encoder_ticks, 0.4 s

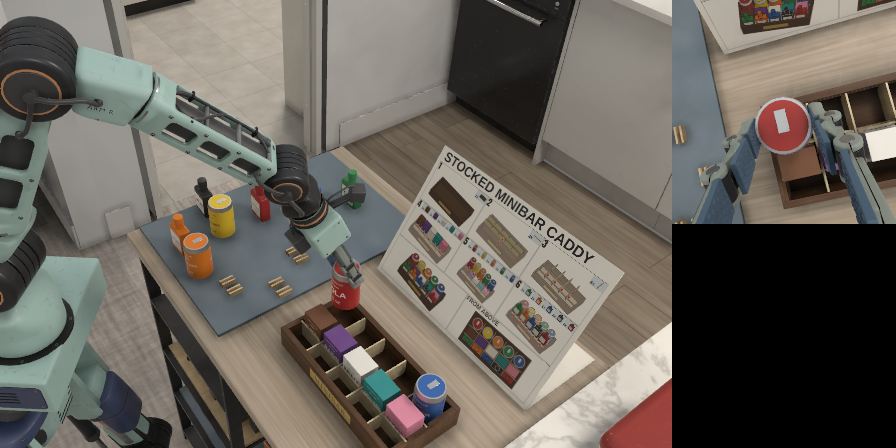R joints 5 20 20 113 8 27 -32, 542 155 1059, 32 25 -91, 62 -79 0, 49. Torso joints 418. Base. Camera 541 -671 1909, -1 74 -67, 100 4 2
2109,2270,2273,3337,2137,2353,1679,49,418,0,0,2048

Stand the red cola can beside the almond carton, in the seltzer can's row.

2106,2281,2271,3346,2135,2333,1679,39,418,0,0,2048
